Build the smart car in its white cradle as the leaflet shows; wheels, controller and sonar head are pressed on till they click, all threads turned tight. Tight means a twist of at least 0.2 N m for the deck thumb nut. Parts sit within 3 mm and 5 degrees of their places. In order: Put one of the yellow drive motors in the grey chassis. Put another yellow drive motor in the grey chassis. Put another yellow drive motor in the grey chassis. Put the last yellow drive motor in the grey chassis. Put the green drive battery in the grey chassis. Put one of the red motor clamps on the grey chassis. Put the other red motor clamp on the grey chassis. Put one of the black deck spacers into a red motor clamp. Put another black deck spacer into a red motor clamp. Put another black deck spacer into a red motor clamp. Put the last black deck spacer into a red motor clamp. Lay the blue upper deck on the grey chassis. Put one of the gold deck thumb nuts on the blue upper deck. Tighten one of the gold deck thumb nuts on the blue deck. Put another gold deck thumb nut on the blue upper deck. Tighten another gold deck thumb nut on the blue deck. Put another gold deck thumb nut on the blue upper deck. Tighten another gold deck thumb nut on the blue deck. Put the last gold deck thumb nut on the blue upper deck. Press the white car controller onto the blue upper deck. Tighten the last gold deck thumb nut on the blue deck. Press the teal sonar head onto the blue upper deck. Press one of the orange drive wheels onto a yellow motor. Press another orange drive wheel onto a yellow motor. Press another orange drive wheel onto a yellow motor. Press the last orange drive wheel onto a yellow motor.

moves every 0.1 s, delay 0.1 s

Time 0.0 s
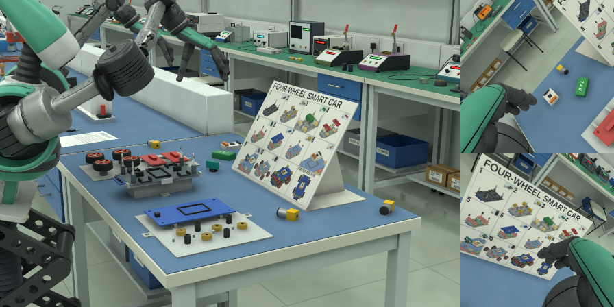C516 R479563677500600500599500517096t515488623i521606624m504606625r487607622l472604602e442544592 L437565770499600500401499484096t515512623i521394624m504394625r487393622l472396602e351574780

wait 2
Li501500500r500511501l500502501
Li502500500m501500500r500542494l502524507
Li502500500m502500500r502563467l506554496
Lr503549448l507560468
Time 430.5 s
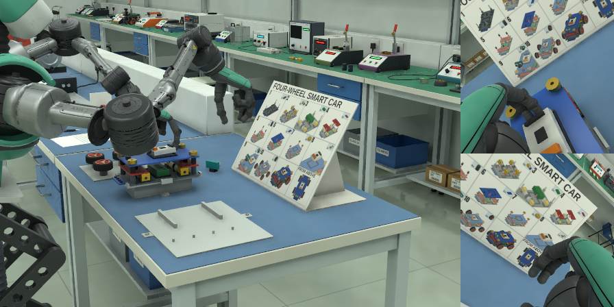C516 R499582638500600499590500544032t515523624i524570625m506570626r490540566l478539559e449566553 L450612683506600494410503456059t516490625i524416626m506416625r490457556l478458551e376541740

L500503500501500503500
L501503499502500504500
L501502499502500504500
L501502499502500503500
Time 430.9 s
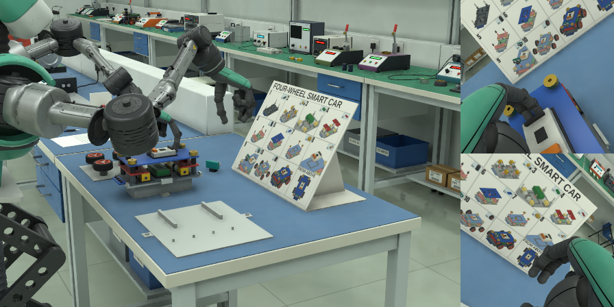C516 R499582638500600499590500544032t515523624i524570625m506570626r490540566l478539559e449566553 L450613683503600496410501456059t516490625i524416626m506416625r490457556l478458551e377541740

hold
hold
Lt500484498i500507499m500508499
L500501500500501500500t500493500i500503500m500503500
Lt500501500i500499500m500499500
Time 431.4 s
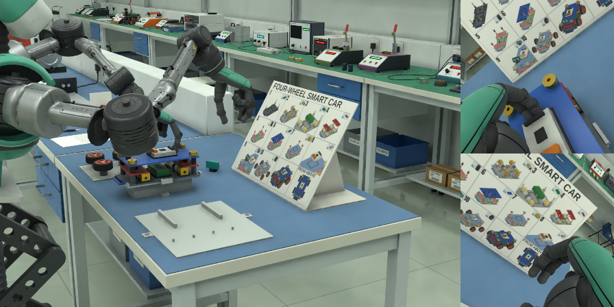C516 R499582638500600499590500544032t515523624i524570625m506570626r490540566l478539559e449566553 L451613683500600497410499456059t515490625i524416626m506416625r490457556l478458551e379541738

Lt500501500
L499496500t500501500i500498500m500498500
L499490500t500502500i500497500m500498500
L498485499t500504500i500496500m500496500
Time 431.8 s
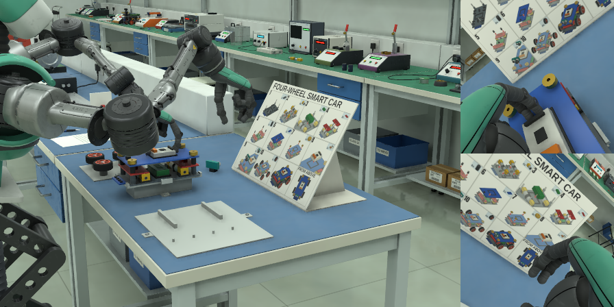C516 R499583638500600499590500544032t515523624i524570625m506570626r490540566l478539559e449566553 L451613683500600497410499457063t515493624i524414626m507414625r490457556l478458551e378541739

L495485498t500504500r500501501l500501501
L488489494499500500500r500500503l501503503e494493502
L480495491t500501500r500501504l501502505e493493503
L479500490499500499500r500502507l500501503e495496502
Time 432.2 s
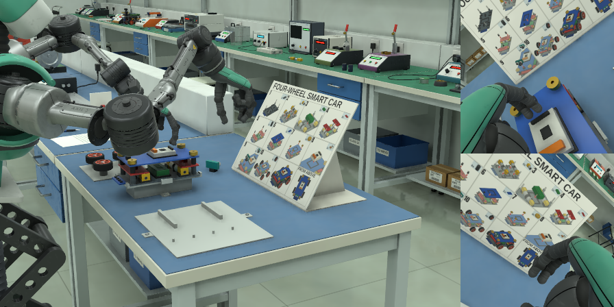C516 R499582638500600499590500544032t515523624i524570625m506570626r490540566l478539559e449566553 L447608681500600496410499457071t515496625i524411626m507411625r490458558l478460553e377539739

L482504491499500499500l500499504e497499502
L490505495499500500500r500501505l500500503
L496507498r500500502
L499509500r500500501l500500501
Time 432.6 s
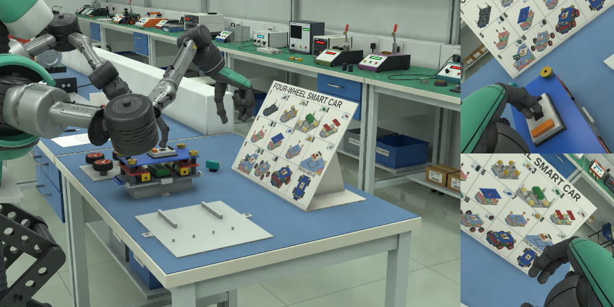C516 R499582638500600499590500544032t515523624i524570625m506570626r490540566l478539559e449566553 L442609678501600495410499457071t515497625i524411626m507411625r490460565l478460558e375538740

L500511500r500500501l501500501
L500512500m500499501
L499514500m500498502
L499516500l500501501
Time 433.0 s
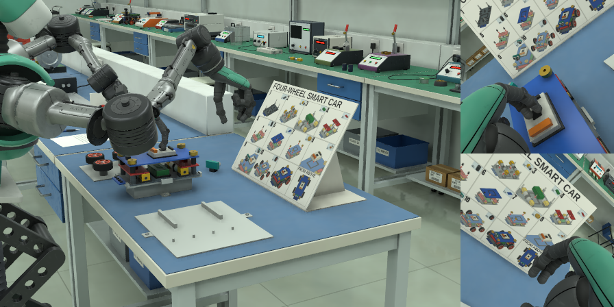C516 R499582638500600499590500544032t515523624i524570625m506570626r490540566l478539559e449566553 L442610678504600496410502456070t515497625i524411625m506412624r490460566l479460559e376539740

L499518500i500499500m500497502
L499519500m500497503
L499519500i500498500m500496503
L499519500m500495503
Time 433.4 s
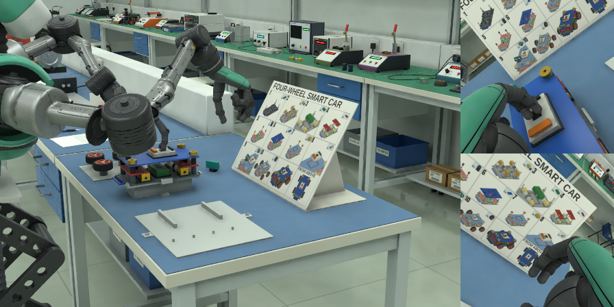C516 R498582638500600499590500544032t515523624i524570625m506570626r490540566l478539559e449566553 L442611678506600497410504456069t515497625i523411625m506412623r490460566l478461559e376539740

Lm501495504
L499519501m501494504
Li501497500
Lm501493504
Lm501493505
L500513500m501492505
